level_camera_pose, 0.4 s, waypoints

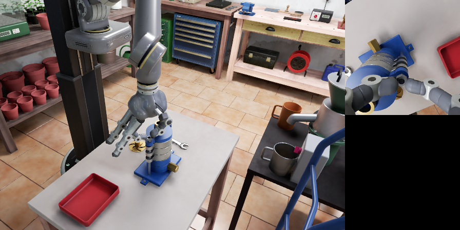R -52 523 609, 0 100 0, -88 0 -47, 9, tips 0 -18 158, 30 116 164, 0 14 160, -30 117 164. Camera 713, 3 58 82, 100 -5 0
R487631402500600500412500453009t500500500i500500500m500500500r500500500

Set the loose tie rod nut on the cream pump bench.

R487628402500600500411500454000t500507497i500493505m500490496
